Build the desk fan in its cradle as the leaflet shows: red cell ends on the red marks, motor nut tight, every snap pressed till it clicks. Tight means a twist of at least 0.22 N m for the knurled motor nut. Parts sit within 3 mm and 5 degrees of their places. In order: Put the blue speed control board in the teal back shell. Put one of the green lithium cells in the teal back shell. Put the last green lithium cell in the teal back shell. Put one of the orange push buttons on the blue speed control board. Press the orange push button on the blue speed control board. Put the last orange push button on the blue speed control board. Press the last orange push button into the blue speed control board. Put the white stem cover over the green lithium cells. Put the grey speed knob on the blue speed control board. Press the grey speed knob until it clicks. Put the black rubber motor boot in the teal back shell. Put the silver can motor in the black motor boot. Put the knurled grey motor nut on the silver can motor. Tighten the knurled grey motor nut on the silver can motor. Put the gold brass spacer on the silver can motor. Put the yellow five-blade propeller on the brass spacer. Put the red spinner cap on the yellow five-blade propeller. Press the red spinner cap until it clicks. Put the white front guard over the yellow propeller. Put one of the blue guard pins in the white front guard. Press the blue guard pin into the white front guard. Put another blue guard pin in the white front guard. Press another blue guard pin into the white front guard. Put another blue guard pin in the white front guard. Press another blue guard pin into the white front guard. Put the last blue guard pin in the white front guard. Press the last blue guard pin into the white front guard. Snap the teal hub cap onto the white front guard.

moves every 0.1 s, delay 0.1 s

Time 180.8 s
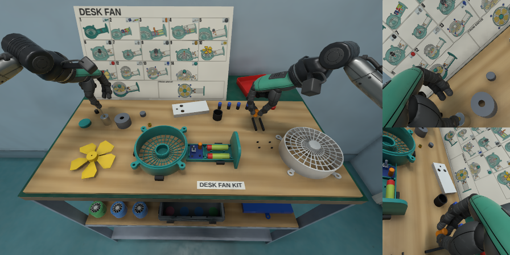C549 R542590343501600500409501541003t516538624i524557625m506556626r489542557l478542551e606565268 L426588358500600500486500401034t515478625i524429626m506429625r490460566l478461560e380551261 E500540

R454494474500460501500
R454497474500460500500
R454500474499460500500t499508498m500494497r500501499
R455505473499461500500t499507498m500495497
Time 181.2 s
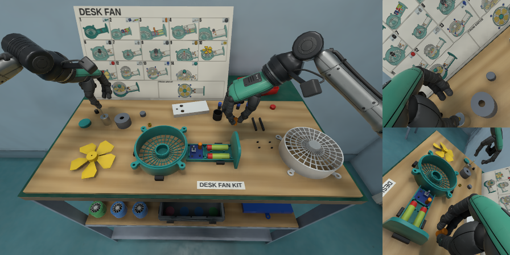C549 R525589333501600500400501493003t516538624i524557625m506556626r489542556l478542551e595567278 L426588358500600500486500401034t515478625i524429626m506429625r490460566l478461560e379551261 E500540

R456511474499462501500t499508498
R462520477500467500500t499509497
R470530482500473500500
R480532488500482500500e483508504
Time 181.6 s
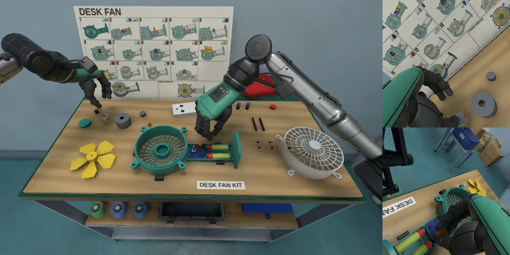C549 R509595324501600500416501446003t515538625i524556625m506556625r490543556l478542551e582571284 L426588358500600500486500401034t515478625i524429626m506429625r490460566l478461560e380551261 E500540

R490528494e492506500
R497518498500498500500
hold
hold
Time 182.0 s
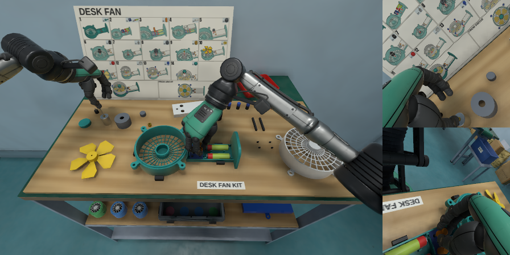C549 R505605321501600500423501436003t515538624i524556625m506556625r490543556l478542551e579572284 L426588358500600500486500401034t515478625i524429626m506429625r490460566l478461560e379551261 E500540

hold
hold
R501502501501500503500
R502504501501500505500
R502505501501500504500
